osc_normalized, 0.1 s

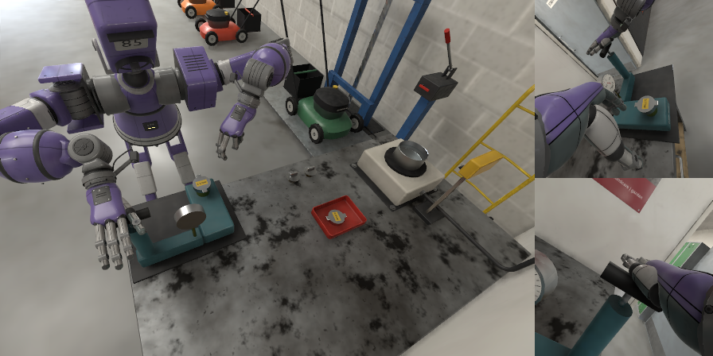R 576 -122 184, 45 3 -89, 89 -2 45, 30, tips 56 103 75, 27 144 97, 4 153 102, -17 145 97. L 392 202 215, 0 0 -100, -55 84 0, 81, tips 15 1 125, 24 -94 126, 6 -94 126, -10 -40 66. Camera 931 -7 753, -54 36 -76, 44 89 10

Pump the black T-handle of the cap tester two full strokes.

[-0.003, -0.004, 0.115, 0.000, 0.000, 0.000, 0.34, 0.006, 0.000, 0.004, 0.000, 0.000, 0.000, 0.000, 0.000, 0.000, 0.000, 0.000, 0.000, 0.000, 0.000, 0.000, 0.000, 0.000, 0.000, -0.68, 0.000, 0.000, 0.000, 0.000, 0.000, 0.000, 0.000, 0.000, 0.000, 0.000, 0.000, 0.000]
